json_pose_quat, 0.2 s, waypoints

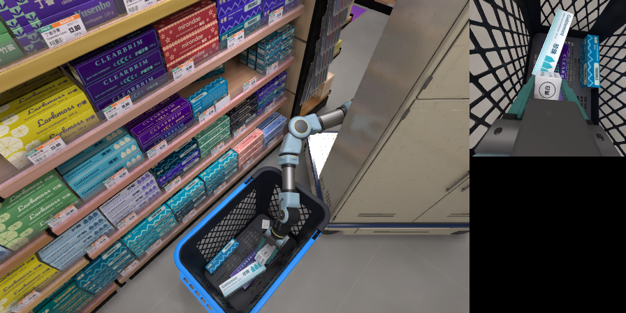R 683 437 176, 38 40 -83, 74 -67 2, 51. Camera 792 799 1402, 1 -59 -81, -100 0 -1
{"arm": {"position": [0.683, 0.437, 0.176], "rotation": [0.110, -0.875, -0.388, -0.269], "gripper": 0.051}}

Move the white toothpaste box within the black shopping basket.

{"arm": {"gripper": 0.048}}
